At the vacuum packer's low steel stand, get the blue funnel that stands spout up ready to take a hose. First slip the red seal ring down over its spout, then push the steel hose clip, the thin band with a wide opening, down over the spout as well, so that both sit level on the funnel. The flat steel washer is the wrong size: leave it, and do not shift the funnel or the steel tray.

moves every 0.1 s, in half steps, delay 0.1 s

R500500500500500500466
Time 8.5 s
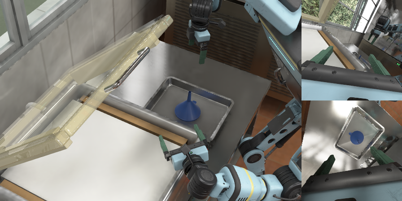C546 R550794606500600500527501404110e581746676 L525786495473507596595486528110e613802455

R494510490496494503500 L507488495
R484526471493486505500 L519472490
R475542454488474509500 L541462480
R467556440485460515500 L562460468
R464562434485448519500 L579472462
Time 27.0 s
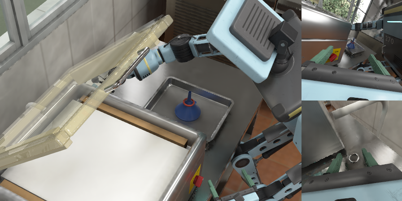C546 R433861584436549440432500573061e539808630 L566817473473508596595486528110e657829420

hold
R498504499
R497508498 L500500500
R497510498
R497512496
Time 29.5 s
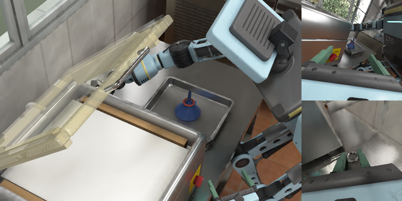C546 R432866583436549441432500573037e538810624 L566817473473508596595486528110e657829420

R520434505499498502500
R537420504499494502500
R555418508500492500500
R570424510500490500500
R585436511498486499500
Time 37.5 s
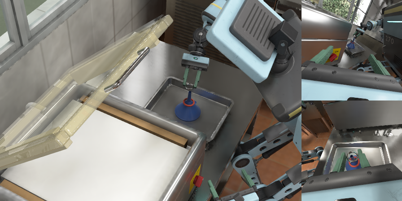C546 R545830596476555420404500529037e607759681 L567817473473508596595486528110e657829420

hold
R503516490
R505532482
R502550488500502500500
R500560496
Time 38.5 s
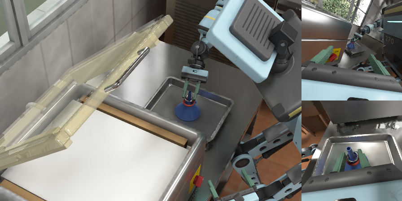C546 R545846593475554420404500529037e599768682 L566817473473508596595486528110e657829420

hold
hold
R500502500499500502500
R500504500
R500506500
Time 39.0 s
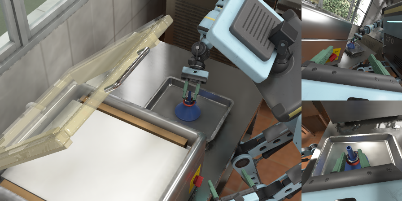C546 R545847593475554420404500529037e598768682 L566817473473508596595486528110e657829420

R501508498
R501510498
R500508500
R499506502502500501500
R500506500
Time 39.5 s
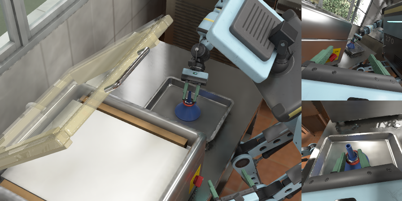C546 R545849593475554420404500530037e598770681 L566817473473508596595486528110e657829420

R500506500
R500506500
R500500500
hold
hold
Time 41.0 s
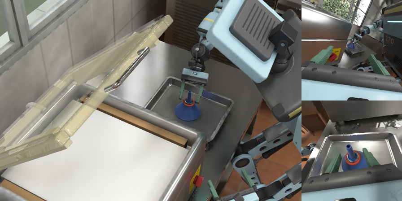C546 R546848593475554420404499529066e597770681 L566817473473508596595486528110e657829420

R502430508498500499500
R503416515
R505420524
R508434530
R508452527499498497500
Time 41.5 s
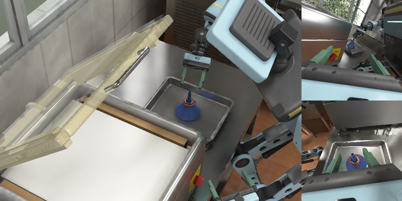C546 R547831597475554420404500529066e609758681 L567817473473508596595486528110e657829420

R506468522
R502484513
hold
hold
hold
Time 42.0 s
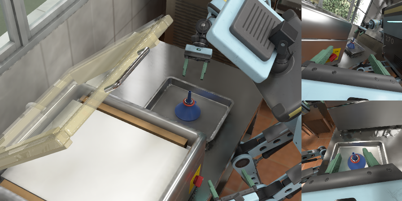C546 R548823601476555420404501529066e617754680 L567817473473508596595486528110e657829420

hold
hold
R500500500
hold
hold
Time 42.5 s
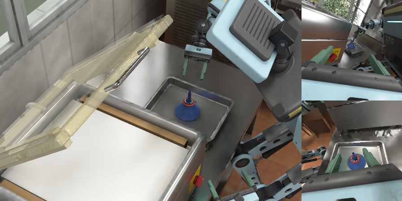C546 R548823601476554419404501529066e617754680 L566817473473508596595486528110e657829420

hold
hold
hold
hold
hold
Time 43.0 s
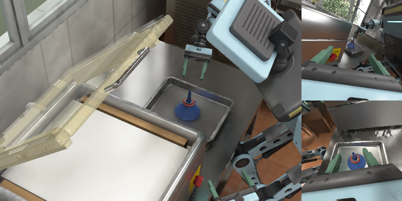C546 R548823601476554419404501529066e617754680 L566817473473508596595486528110e657829420

hold
hold
hold
hold
hold
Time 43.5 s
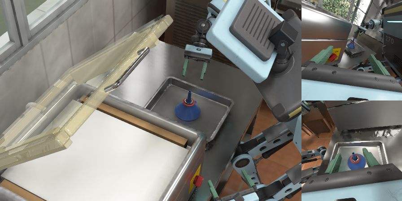C546 R548823601476554419404501529066e617754680 L566817473473508596595486528110e657829420

done
